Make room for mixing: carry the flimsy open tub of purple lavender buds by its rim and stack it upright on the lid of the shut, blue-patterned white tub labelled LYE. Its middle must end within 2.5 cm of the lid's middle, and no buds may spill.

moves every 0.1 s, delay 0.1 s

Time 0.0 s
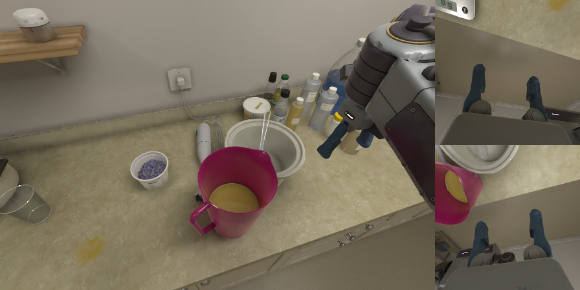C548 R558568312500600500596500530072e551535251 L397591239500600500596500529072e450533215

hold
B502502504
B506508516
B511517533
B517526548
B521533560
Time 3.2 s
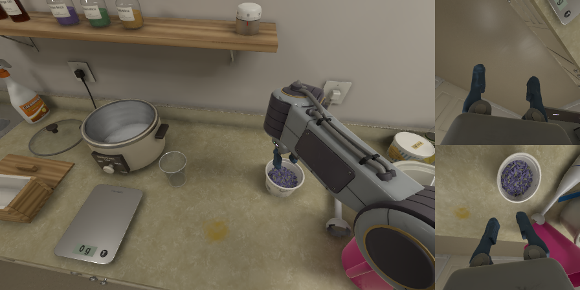C548 R542604330511599503593489534030e547553269 L397591239500600500596500529072e451533215

R494548514502498497500
R498536508502498497500
R500521504
R500511502
R500504501
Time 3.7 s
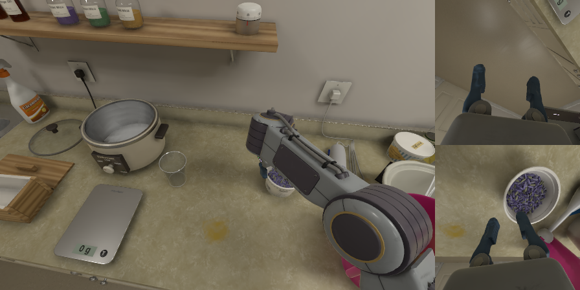C548 R539620334514599505592485536030e547559274 L397591239500600500596500529072e451533215

hold
hold
hold
R501507500
R502515501
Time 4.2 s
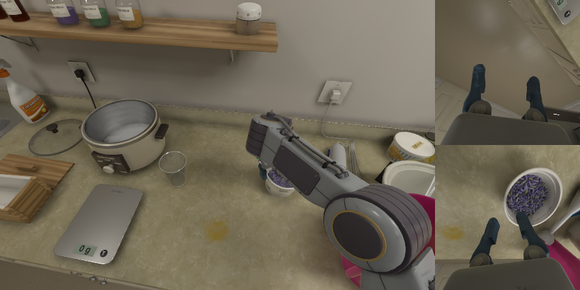C548 R539621334515599506592484536030e548559274 L397591239500600500596500529072e450533215

R503526501
R504532501
R503530501500501500500
R503523500
R501514500
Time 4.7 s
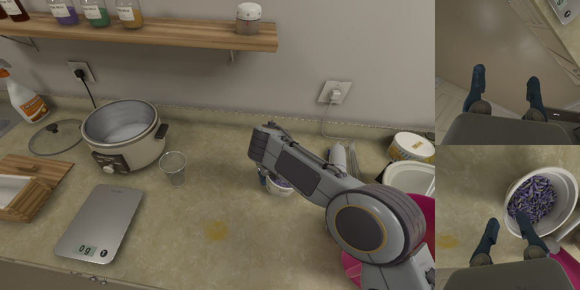C548 R541631335515599505592484536030e551563277 L397591239500600500596500529072e450533215

hold
hold
R500501500500500500470
hold
hold
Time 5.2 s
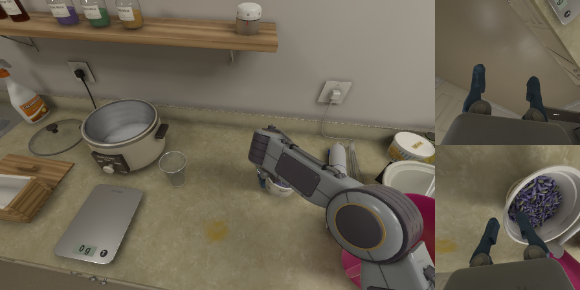C548 R541633335515599506592484536028e551564277 L397591239500600500596500529072e450533215

hold
hold
hold
hold
hold
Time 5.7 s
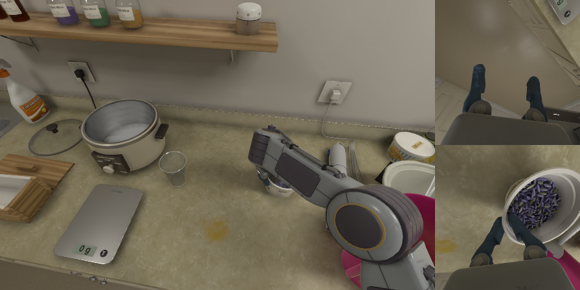C548 R541633335515599506592484536003e551564277 L397591239500600500596500529072e450533215

hold
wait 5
R501500500
hold
hold
hold
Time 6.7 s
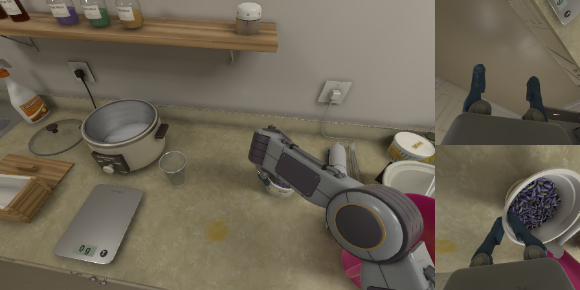C548 R541633335515599506592484536003e551564277 L397591239500600500596500529072e450533215

hold
R500498500 L500499500
R500494500e501495501 L500495500e500494500
R500488500e501488501 L500488500e500488500
R500480500e501481501 L500480500e500480501
R500473501e500474500 L500473500e500474499
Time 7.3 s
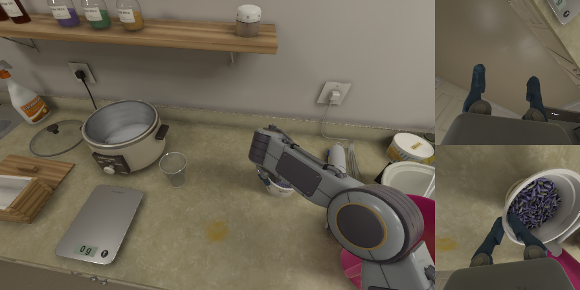C548 R541633335515599506592484536003e551564277 L397591239500600500596500529072e450533215

R500466500e499469499 L500467500e499470497
R500465500e499468499 L500465500e498469496
R500467500e500469499 L500467500e499470497
R500469500e500470500 L500469500e499471499
R500470500e500470500 L500471500e499471500
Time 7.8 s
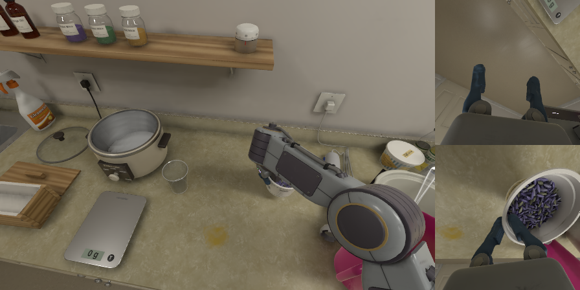C548 R541631335515599506592484536003e551563277 L397589239500600500596500529072e450532214

R500470500e500470500 L500470500e499470500
R500470500e500470500 L500470500e500470500
R500470500e500470500 L500470500e500470499
R500470501e500470500 L500470500e500470499
R500470501e500470500 L500471500e500470500
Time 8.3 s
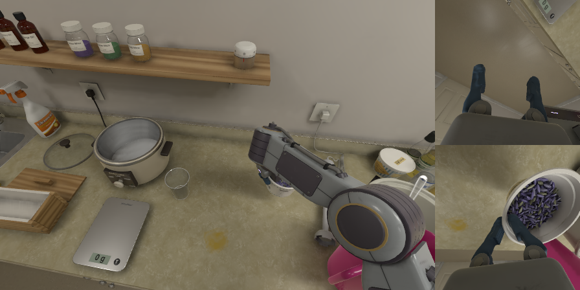C548 R541631335515599506592484536003e551563277 L397589239500600500596500529072e450532214

R500470500e501470500 L500470500e500470500
R500470500e501470500 L500470500e500470501
R500470500e501470500 L500470500e500470501
R500470500e501470500 L500471500e500470501
R500472500e501471501 L500472500e500471501
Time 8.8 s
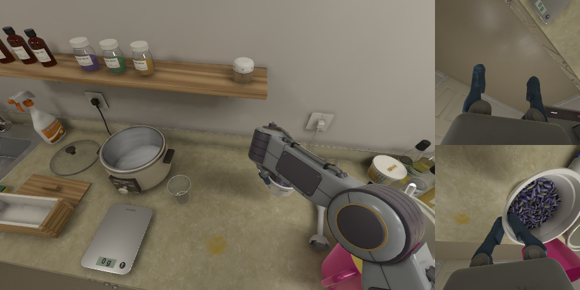C548 R541631335515599506592484536003e551563277 L397589239500600500596500529072e450532214

R500476500e501473501 L500476500e501472504
R500482500e502478502 L500482500e502478505
R500489500 L500489500
hold
hold
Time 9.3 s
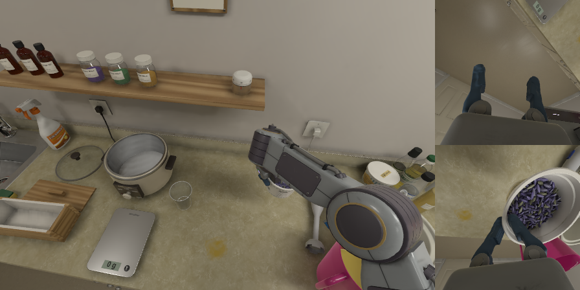C548 R541633335515599506592484536003e551564277 L397591239500600500596500529072e451533215

hold
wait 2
B500499500
B500495499
B502487498
B504476496
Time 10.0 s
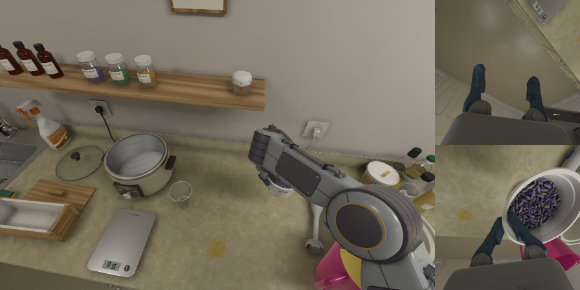C548 R541633335515599506592484536003e552564278 L396591239500600500596500529072e451533215

B505466494
B506457493
B507450492
B508443490
B509437489
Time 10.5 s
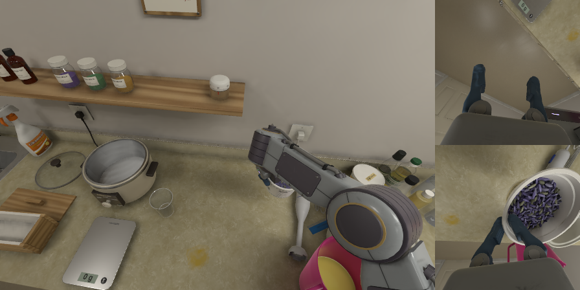C548 R541633335515599506592484536003e555564278 L397591239500600500596500529072e454533217

B510432489
B510430489
B510429488
B510429488
B510430488
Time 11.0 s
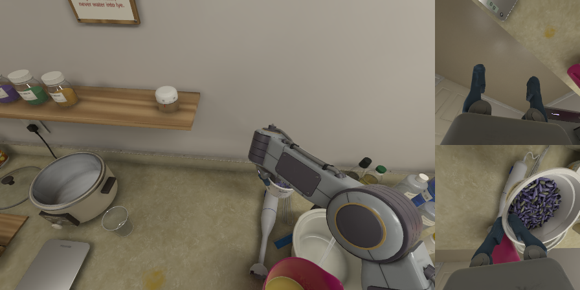C548 R541633335515599506592484536003e551564277 L397591239500600500596500529072e451533215

B509433489
B509438490
B508444491
B507451492
B506459493
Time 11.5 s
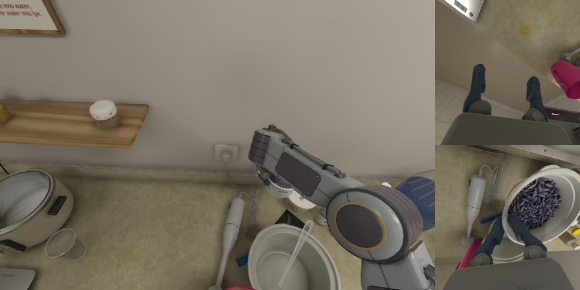C548 R541633335515599506592484536003e554564278 L397591239500600500596500529072e453533216

B505468494
B503477496
B502487498
hold
hold
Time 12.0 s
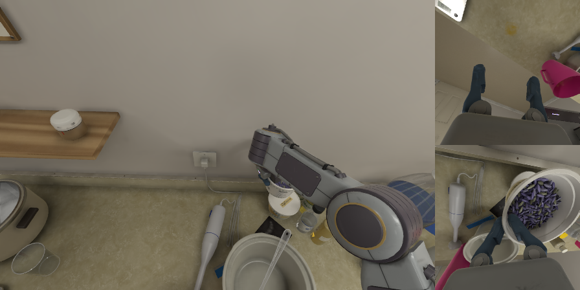C548 R541633335515599506592484536003e551564277 L397591239500600500596500529072e450533215

hold
hold
hold
R503505500
R508510500
R515520501
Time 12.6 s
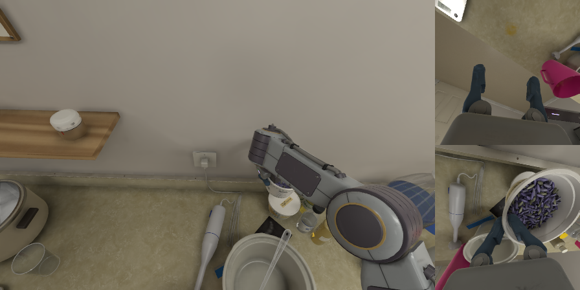C548 R541633335515599506592484536003e552564277 L397591239500600500596500529072e451533215

R521528501
R524534501
R524536501
R519536501
R514534500
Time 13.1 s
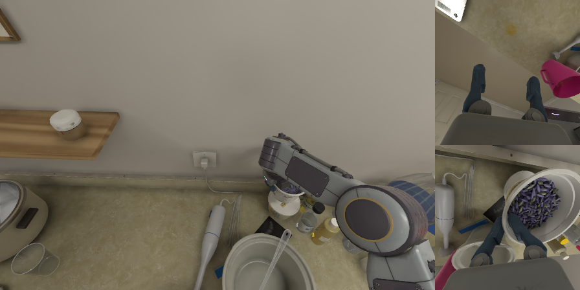C548 R550646335515599505592484536003e559569280 L397591239500600500596500529072e450533215

R509531500
R505527500
R503522500
R501518500
R500513500
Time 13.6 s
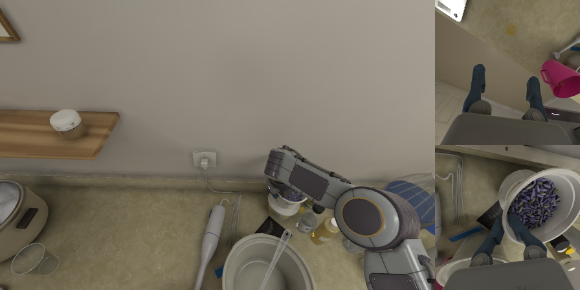C548 R552656335515599505592484536002e560575282 L397591239500600500596500529072e451533215

R500509500
R500505500
R500503500
hold
hold
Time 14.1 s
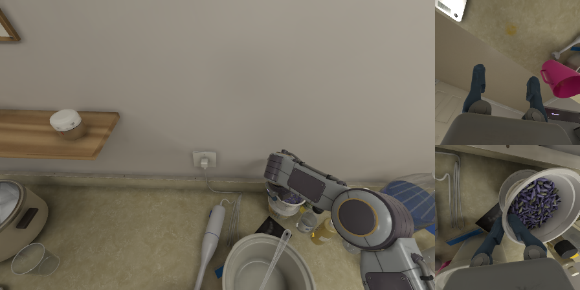C548 R552659335515599506592484536002e560576282 L397591239500600500596500529072e451533215

hold
R500500500500500500522
hold
hold
hold
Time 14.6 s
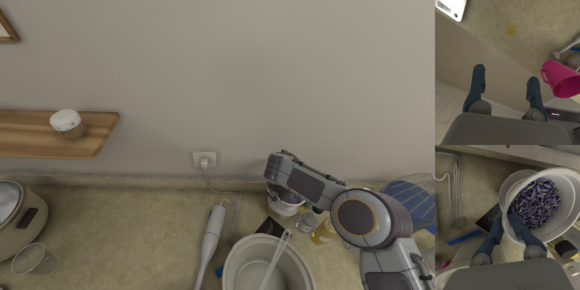C548 R552659335515599506592484535013e560576282 L397591239500600500596500529072e451533215

hold
hold
R500499500
R499493500
R497483499
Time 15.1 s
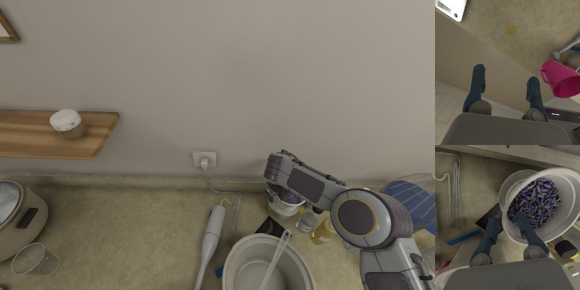C548 R552658335515599506592484535028e560576282 L397591239500600500596500529072e451533215

R493467496
R489454492
R482450484
R477453477
R477463476
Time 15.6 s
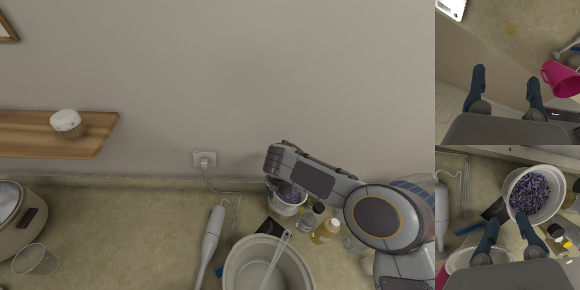C548 R547644331515599506592484535028e560565278 L397591239500600500596500529072e450533215

R481474479
R488485487
hold
hold
R499499499
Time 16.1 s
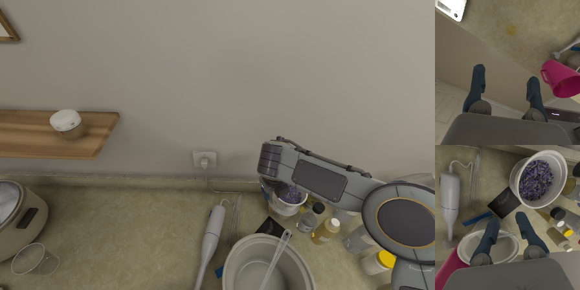C548 R542637326515599506592484535028e560559276 L397591239500600500596500529072e451533215

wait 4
R499500500
hold
hold
R499500500
hold
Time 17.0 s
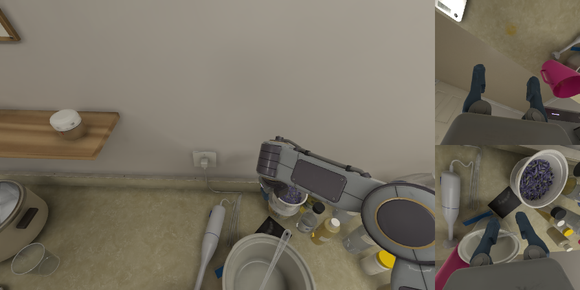C548 R542637326515599506592484536028e560559276 L397591239500600500596500529072e451533215

hold
hold
hold
hold
hold
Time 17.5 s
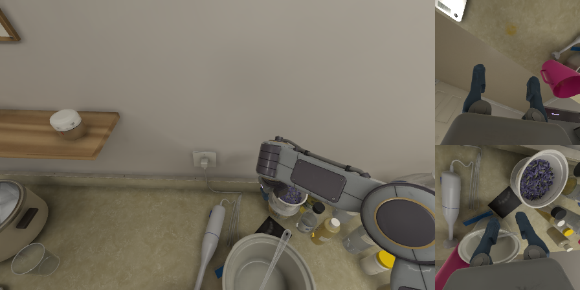C548 R542637326515599506592484536028e560559276 L397591239500600500596500529072e451533215

done
